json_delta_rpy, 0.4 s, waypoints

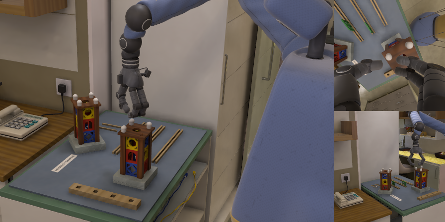R 694 -52 256, -4 4 -100, -94 33 5, 29, tips 0 -27 159, 15 25 161, -15 24 160. Base. Camera -287 1128 930, 53 -75 -39, -81 -58 4

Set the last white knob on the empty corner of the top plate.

{"arm": {"position": {"x": 34.1, "y": -16.9, "z": 128.3}, "rotation": {"roll": -0.2, "pitch": -0.3, "yaw": 3.4}, "thumb": {"thumb_x": 0.0, "thumb_y": -0.2, "thumb_z": 0.0}, "index": {"index_x": 0.0, "index_y": 0.1, "index_z": -0.1}, "middle": {"middle_x": 0.0, "middle_y": 0.1, "middle_z": -0.1}}}
